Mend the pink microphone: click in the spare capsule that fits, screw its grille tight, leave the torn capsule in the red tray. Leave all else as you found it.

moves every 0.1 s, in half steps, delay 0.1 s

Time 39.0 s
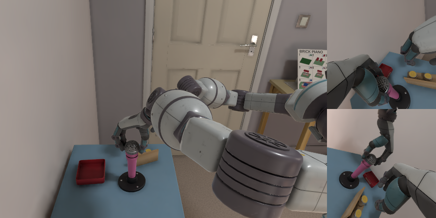C529 R491653482462593503420469449039t521528653i533588655m509588654e614651563 L479648445499600500594500466051t522478654i530407655m506408655e540567329

L498500501501408498500t501484497i500511498m500504499e492476583
L498500501500392500500m500506499
L498500501498386499500t502486498m500505499e492486621
L498500499498386499500t502487498i499509498
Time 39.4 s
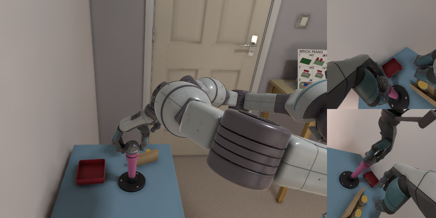C529 R491652482462593503420469449039t521528653i533588655m509588654e614651563 L479648445500600501598499520049t521477653i530408655m506409654e539564343

L498500499498386499500i499510498e494512619
L500500500496388499500t502483497i499512498
L500498500496388499500t502482497m501505499e496538605
L501498498499388498500t502481497e498538598
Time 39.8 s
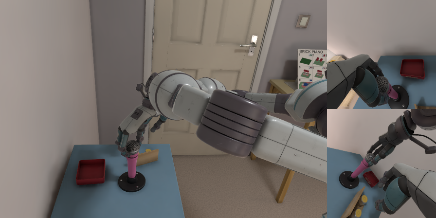C529 R491653482462593503420469449039t521528653i533588655m509588654e614651563 L478648444500600501556499583049t521478653i530409654m505409654e537566364

L500496500498388499500t502482497
L502496501498406499500m500505499
L502496501499430498500e505524547
L502494499501460498500t501485497
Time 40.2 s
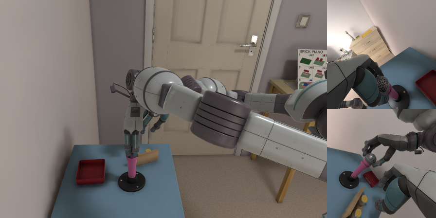C529 R491653482462593503420469449039t521528653i533588655m509588654e614651563 L478647444499600500486500599048t522477653i530408655m506409654e537575380

L502494501i500511498
hold
L502494501500500500500t501485498m500504499
hold
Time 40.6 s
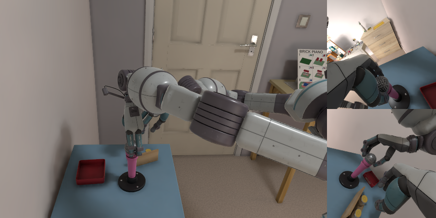C529 R491653482462593503420469449039t521528653i533588655m509588654e614651563 L478647444500600500469500595048t522477653i530408655m506409654e537576384

Lt500491499i499507499m500503499
Lt500498500i500501500m500501500
Lt500501500i500499500m500499500
hold
Li500499500m500499500
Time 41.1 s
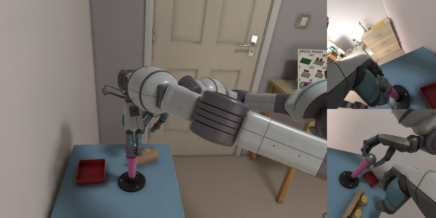C529 R491653482462593503420469449039t521528653i533588655m509588654e614651563 L478647444500600500469500595052t522479654i530406655m506408655e537576384

L500500500t500501500m500499500
Lt500504500i500496500m500496500
Lt500505500i500495500m500495500
Lt500503500
Li499499500
